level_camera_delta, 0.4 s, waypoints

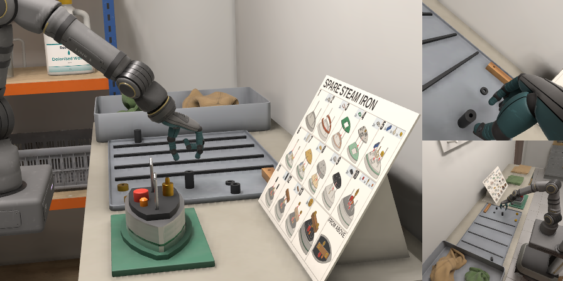R -69 382 1427, -3 99 17, 99 0 16, 22, tips 13 16 105, 13 63 105, 5 37 62. Base. Camera 467, -1 24 97, 100 4 0

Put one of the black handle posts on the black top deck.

R503544514500500500501t500500500i500500500m500500500 B500500500
